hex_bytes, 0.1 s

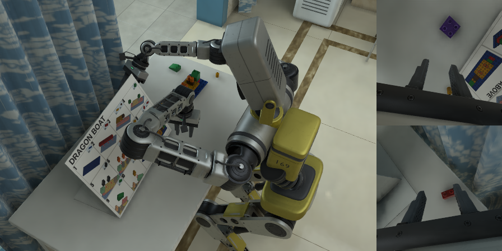R -272 1207 1118, -51 71 -48, -58 13 81, 53. L -21 1193 891, 0 100 0, -98 0 21, 40. Base. Camera 1274, 0 79 61, 100 0 0

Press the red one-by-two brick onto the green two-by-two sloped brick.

7E682784A80A83675D84E800800800800800800A32800800800
